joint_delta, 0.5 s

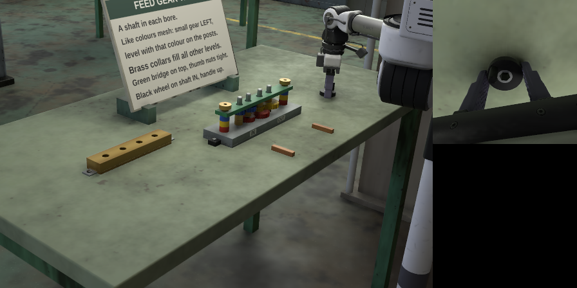R joints 82 87 -90 65 -93 89 -47, 662 -486 835, 1 1 -100, -50 86 0, 48. Torso joints 606. Base. Camera -138 1041 1411, 57 -71 -41, -77 -64 4

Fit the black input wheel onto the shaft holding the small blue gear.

R507530518532521529500490 B500500500
